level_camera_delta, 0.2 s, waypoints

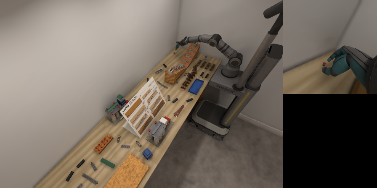R 345 985 1544, -42 90 7, 17 0 99, 14, tips 13 21 104, 13 58 105, 5 36 62. Base. Camera 1091, -6 76 65, 100 8 0

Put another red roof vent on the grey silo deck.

R500521560501512504499t500500500i500499500m500500500 B500500500
